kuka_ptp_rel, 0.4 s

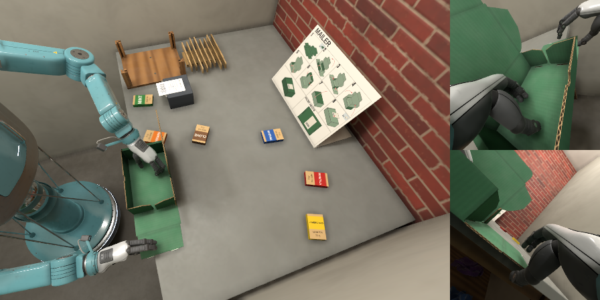R joints 2 18 0 104 37 -11 -19, 557 -279 792, 72 10 -68, 68 9 73, 56, tips 15 11 124, 21 82 126, 4 82 125. L joints 72 23 -81 90 45 -52 46, 554 -1 799, -5 -16 -99, -87 49 -3, 56, tips 15 -11 125, 21 -82 125, 4 -83 126. Torso joints 244. Base. Camera 757 -407 1617, 10 49 -87, 99 -11 5

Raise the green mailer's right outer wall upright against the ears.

R: PTP_REL {A1 6.52, A2 2.35, A3 5.15, A4 11.90, A5 4.75, A6 -25.48, A7 9.07}
R: GRIP(55.6)
R: SET_thumb({thumb_x 0.0, thumb_y 1.3, thumb_z -0.7})
L: PTP_REL {A1 -0.02, A2 0.03, A3 -0.01, A4 -0.03, A5 0.04, A6 0.07, A7 -0.05}
L: GRIP(59.8)
L: SET_thumb({thumb_x -0.1, thumb_y 0.1, thumb_z -1.1})
